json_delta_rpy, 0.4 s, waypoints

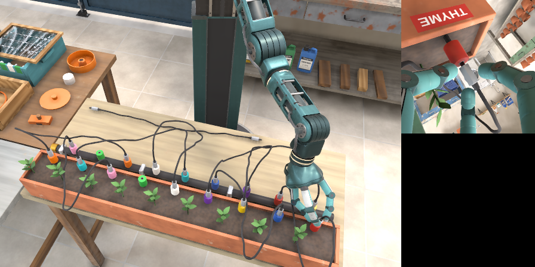R 718 225 158, 71 32 -62, 39 55 74, 29, tips 0 -23 152, 20 11 153, -20 11 153. Base. Camera 1106 -78 982, -63 0 -78, 0 100 0

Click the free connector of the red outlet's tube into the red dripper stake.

{"arm": {"position": {"x": 1.4, "y": -2.0, "z": 4.8}, "rotation": {"roll": -3.4, "pitch": -2.8, "yaw": 2.9}, "thumb": {"thumb_x": 0.0, "thumb_y": 0.1, "thumb_z": 0.1}, "index": {"index_x": -0.4, "index_y": 0.4, "index_z": 0.0}, "middle": {"middle_x": 0.2, "middle_y": 0.1, "middle_z": 0.0}}}
